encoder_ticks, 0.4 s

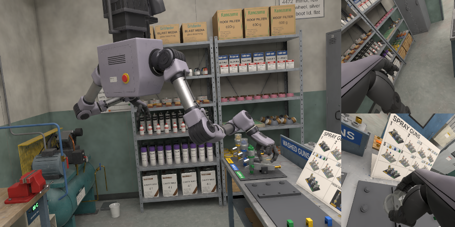R joints -13 28 102 -9 -86 88, 348 -518 157, -1 1 -100, 18 -98 -1, 37, tips 14 20 124, 23 72 125, 5 72 125, -12 42 56, -28 39 51. L joints -15 48 137 27 -76 34, 401 362 323, 0 0 -100, -100 0 0, 96, tips 15 12 123, 26 -105 124, 5 -106 125, -16 -106 122, -40 -102 103. Torso joints 694. Base. Camera -932 -1012 583, 76 64 -13, 64 -77 -8
1901,2369,3210,1944,1071,3044,37,14,20,124,23,72,125,5,72,125,-12,42,56,-28,39,51,1872,2589,3608,2361,1180,2433,96,15,12,123,26,-105,124,5,-106,125,-16,-106,122,-40,-102,103,694,0,0,2048

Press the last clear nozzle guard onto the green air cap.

2067,2208,3185,1797,970,2923,22,18,46,117,22,59,122,5,59,121,-12,42,56,-28,40,51,1873,2591,3608,2363,1181,2434,96,15,12,123,26,-105,124,5,-106,125,-16,-106,122,-40,-102,103,694,0,0,2048
